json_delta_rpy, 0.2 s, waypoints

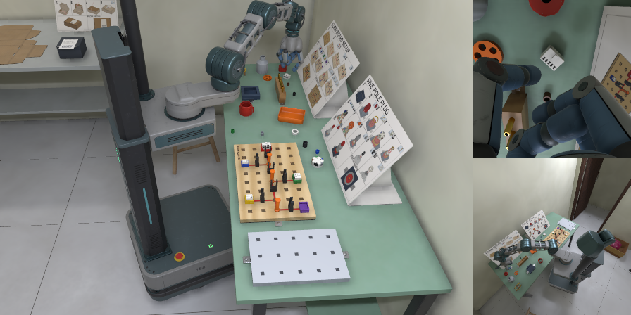R 666 248 77, -1 -1 -100, 46 -89 0, 42, tips 0 -30 158, -15 0 129, 0 31 158, 23 0 97. Base. Camera -279 -1260 1042, 30 68 -66, 92 -40 1

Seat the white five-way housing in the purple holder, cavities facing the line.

{"arm": {"position": {"x": 5.1, "y": 17.7, "z": -18.2}, "rotation": {"roll": 0.1, "pitch": -0.7, "yaw": 0.7}, "thumb": {"thumb_x": 0.0, "thumb_y": -0.5, "thumb_z": -0.8}, "index": {"index_x": -2.3, "index_y": 0.0, "index_z": -2.4}, "middle": {"middle_x": 0.0, "middle_y": 0.1, "middle_z": -0.1}, "ring": {"ring_x": 0.7, "ring_y": 0.0, "ring_z": 2.1}}}
